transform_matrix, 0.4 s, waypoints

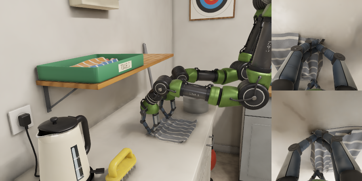R 535 48 26, -1 0 -100, -100 -2 1, 0, tips 0 -8 145, 12 4 147, -12 4 147. L 548 261 25, -1 0 -100, 100 -9 -1, 0, tips 0 7 145, 12 -4 147, -12 -2 146. Base. Camera 162 1137 482, 44 -86 -26, -89 -45 -5
right matrix: 0.021 -1.000 -0.012 0.535 -1.000 -0.021 -0.001 0.048 0.001 0.012 -1.000 0.026; gripper: 0.000; thumb: 0.000 -0.008 0.145; index: 0.012 0.004 0.147; middle: -0.012 0.004 0.147
left matrix: 0.093 0.996 -0.008 0.548 0.996 -0.093 0.002 0.261 0.001 -0.008 -1.000 0.025; gripper: 0.000; thumb: 0.000 0.007 0.145; index: 0.012 -0.004 0.147; middle: -0.012 -0.002 0.146
base: 0.000 0.000 0.000

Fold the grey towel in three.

right matrix: 0.020 -1.000 -0.007 0.512 -1.000 -0.020 -0.002 0.049 0.002 0.007 -1.000 0.047; thumb: 0.000 0.021 0.127; index: 0.012 -0.020 0.134; middle: -0.012 -0.019 0.133
left matrix: 0.093 0.996 -0.006 0.525 0.996 -0.092 0.002 0.262 0.001 -0.006 -1.000 0.046; thumb: 0.000 -0.021 0.127; index: 0.012 0.020 0.133; middle: -0.012 0.019 0.134
